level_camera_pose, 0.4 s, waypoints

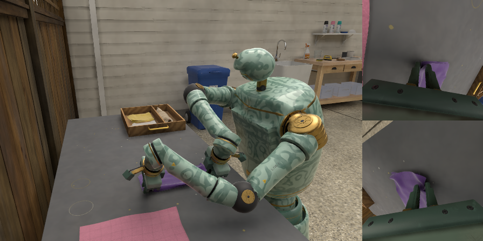R 109 532 864, -20 88 43, 29 47 -83, 15. L -128 533 787, -26 87 42, -28 -49 83, 15. Base. Camera 563, 0 33 94, 100 0 0
R527633466480588543529547417015 L468633447474587542472451583015 B500500500

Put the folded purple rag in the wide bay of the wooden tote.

R527633466480588543529548417022 L468633447474587542472451583022
